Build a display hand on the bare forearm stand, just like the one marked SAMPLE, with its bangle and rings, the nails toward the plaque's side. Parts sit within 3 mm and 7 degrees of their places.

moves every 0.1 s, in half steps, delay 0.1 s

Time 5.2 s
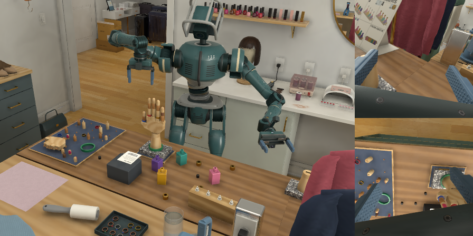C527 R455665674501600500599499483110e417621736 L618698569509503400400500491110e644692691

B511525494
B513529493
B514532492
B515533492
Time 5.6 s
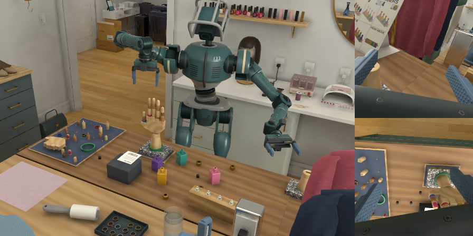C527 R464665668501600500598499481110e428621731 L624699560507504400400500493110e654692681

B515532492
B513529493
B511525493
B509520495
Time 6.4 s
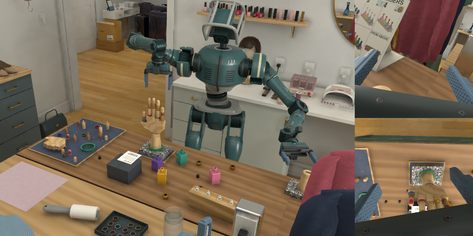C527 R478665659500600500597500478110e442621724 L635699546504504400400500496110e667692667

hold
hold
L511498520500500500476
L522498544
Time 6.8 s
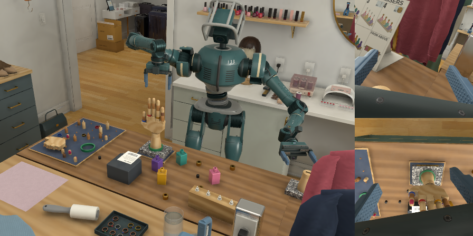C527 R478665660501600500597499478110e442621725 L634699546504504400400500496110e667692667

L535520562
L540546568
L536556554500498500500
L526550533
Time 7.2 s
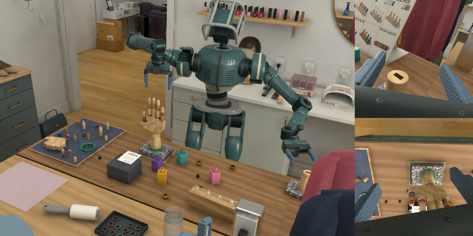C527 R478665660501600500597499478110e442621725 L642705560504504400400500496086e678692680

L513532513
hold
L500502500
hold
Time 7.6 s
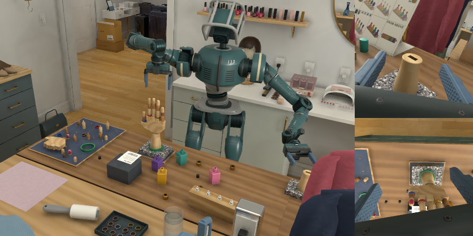C527 R478665659501600500597499478110e442621725 L645710562505504400400500495086e678694682

L500502497502500499482
L500520484
L502536470
L503532459500502500500
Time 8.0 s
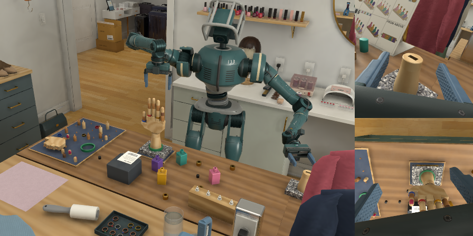C527 R478665660501600500597499478110e442621725 L645712561505504400400501495072e677695681

L504518451
L503508459
L500502472
L500500484
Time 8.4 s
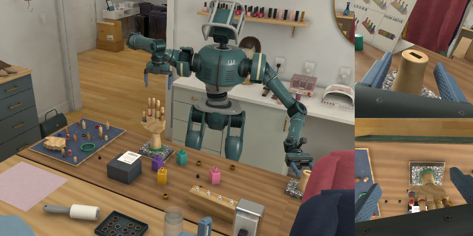C527 R478665659501600500597499478110e442621725 L645717551504504400400501496068e668699674

hold
hold
hold
L501500502500500500494
hold
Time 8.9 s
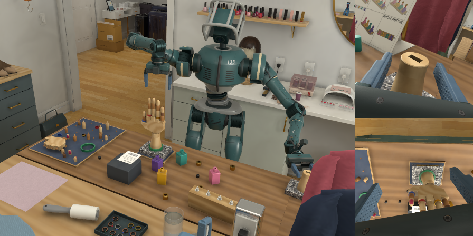C527 R478665659501600500597499478110e442621725 L645717550504504400400501496068e667699674

L500500500500500500494
hold
L500500500500500500494
hold
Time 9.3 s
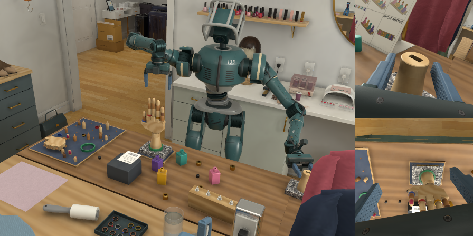C527 R478665659501600500597499478110e442621725 L645717550504504400400501496053e667699674

L500500500500500500494
hold
L500500500500500500494
hold
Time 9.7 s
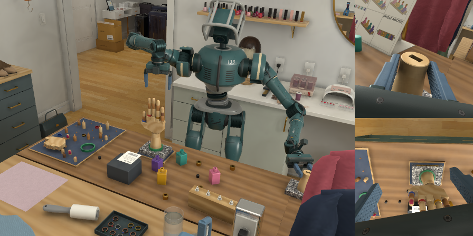C527 R478665659501600500597499478110e442621725 L645717550504505400400501496042e667699674

L500500500500500500494
hold
L500498500
hold
L502494499
L502490499
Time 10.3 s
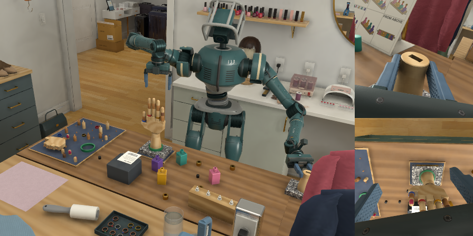C527 R478665659501600500597499478110e442621725 L645717550504505400400501496042e668698674

L502486499
L500482500
L500478500
hold
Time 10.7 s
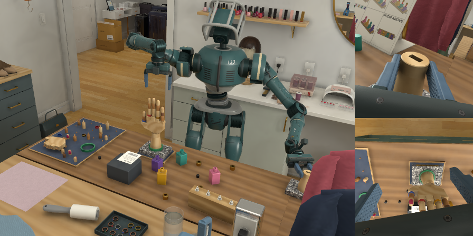C527 R478665659500600500597500478110e442621724 L645716550504506400400501496042e669697674

L500484500
L498486501
hold
hold
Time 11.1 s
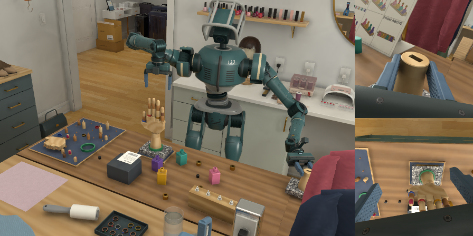C527 R478665659500600500597500478110e442621725 L645715549504506400400501496042e669697674

L500490500496500501500
hold
L500494503
hold
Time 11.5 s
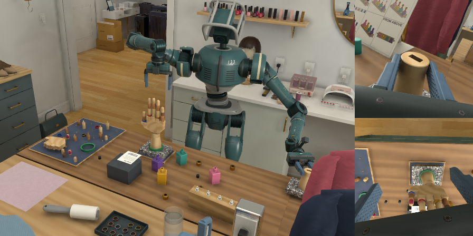C527 R478665659500600500597500478110e442621725 L645714549504505400400500496042e669697674

L500490503499500498490
L498486501
L498480501
L498474501
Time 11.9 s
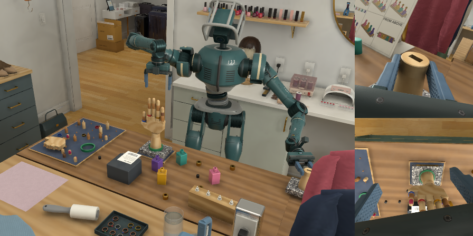C527 R478665659501600500597500478110e442621725 L645714549504505400400501496042e669697674

L500466503
L500458503
L498450501
L498444501
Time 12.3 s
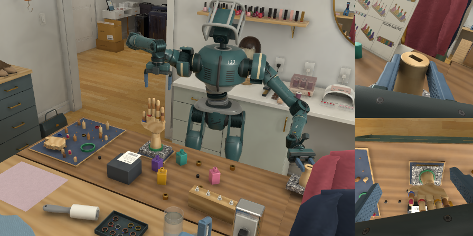C527 R478665659501600500597500478110e442621725 L646707550504505400400501496042e672692673

L498440501
L500440500
L500440500
L498442501
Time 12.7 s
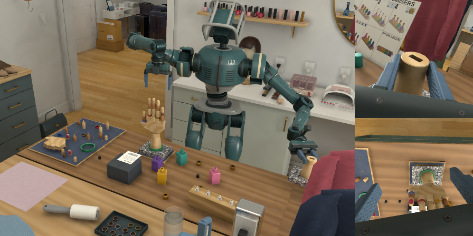C527 R478665659501600500597500478110e442621725 L645696549504505400400501496042e676686672

L498448501
L500452503
L500460503
L498468501
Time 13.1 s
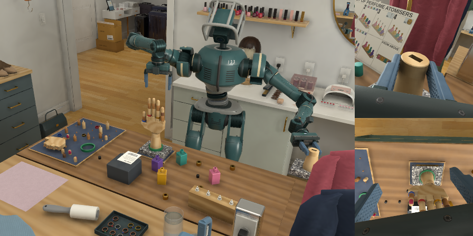C527 R478665659501600500597500478110e442621725 L645687549503505400400501497042e678681671

L500478500
L498488501
L500494503
hold
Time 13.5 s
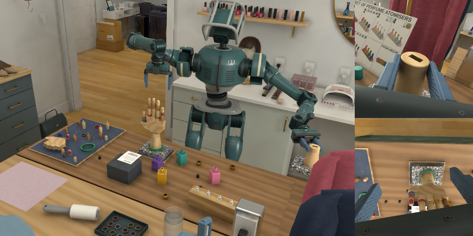C527 R478665659501600500597500478110e442621725 L645684549503505400400501497042e678681671

hold
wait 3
L497490503
hold
L498490504
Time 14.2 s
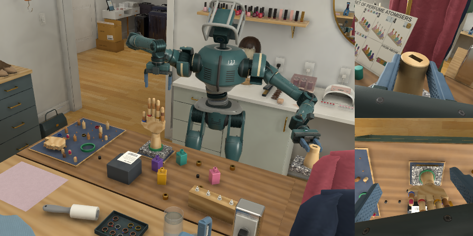C527 R478665659500600500597500478110e442621725 L645684549503505400400501497042e678681671

hold
hold
hold
B500499500
B499496501
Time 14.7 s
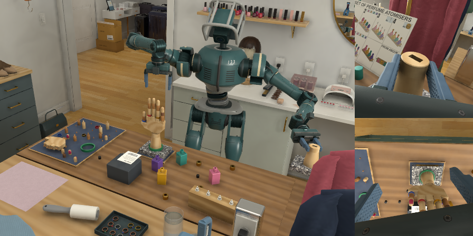C527 R478665659500600500597500478110e442621725 L645684550503505400400501497042e678680671

B499493502
B499491503
B499489504
B498486505
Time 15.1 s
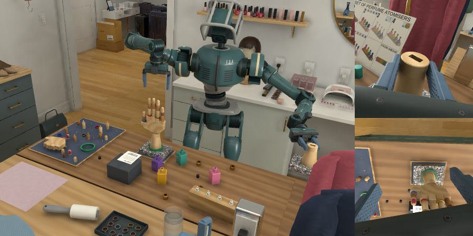C527 R475665660500600500598500479110e439621725 L643684551504505400400501496042e675681674

B497483505
B497480506
B497478507
B497476507
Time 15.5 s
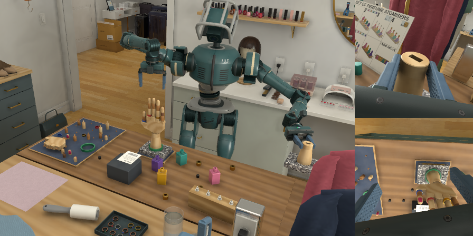C527 R469665661500600500598500480110e431621725 L639684556506505400400501494042e668681678

B497474508
B496472509
L498492501 B496470510
B496468510
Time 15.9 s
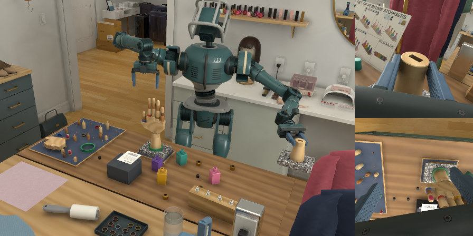C527 R461665662500600500598500483110e423621726 L633684561508505400400501492042e661681683

B496466510
B495465511
B495464512
B495463512
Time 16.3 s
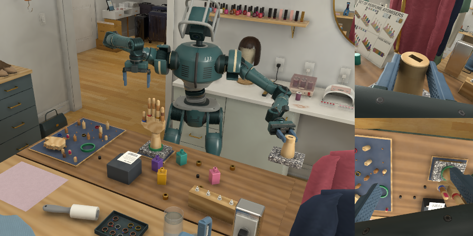C527 R449665664500600500599500486110e410621726 L625684568512505401401501488042e649681691

B495462512
B495461512
B495460512
B495460512
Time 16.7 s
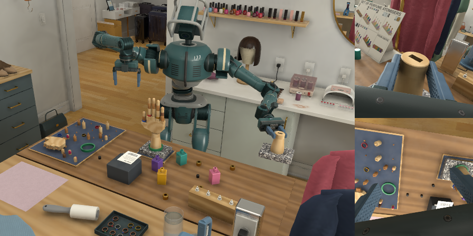C527 R434665665500600500599500490110e391621726 L614684577516505401401501484042e631681702

B495460512
B494461513
B494461513
B495461512
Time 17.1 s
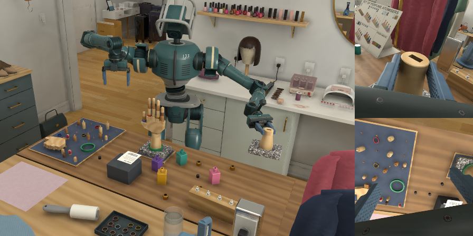C527 R421665666500600500600500494110e375621725 L604684585520505402402501480042e616681710

B495462512
B495463512
B495464511
B496465511
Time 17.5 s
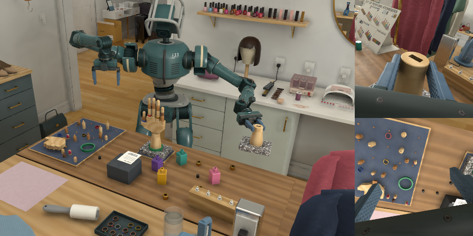C527 R408665667500600500600500497110e360621723 L594684592523505403403501477042e602681718

B496466510
B496468510
B496470509
B496472509
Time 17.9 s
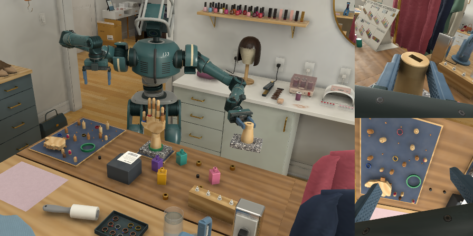C527 R398665666501600500600499500110e350621722 L586684597526505403403501474042e592681722

B496474508
B497476508
B497478507
B497480506
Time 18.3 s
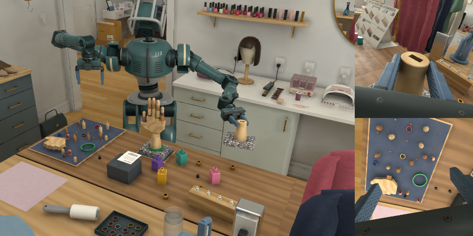C527 R389665666501600500600499503110e340621721 L579684601528505404404501472042e582681727

B498483505
B498486505
B498489504
B499491503
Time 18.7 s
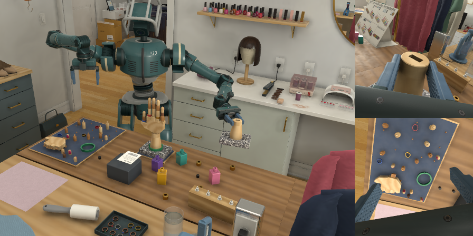C527 R384665666501600500600499504110e332621719 L574684604530505405405501470042e574681730

B499494502
B500496501
hold
hold
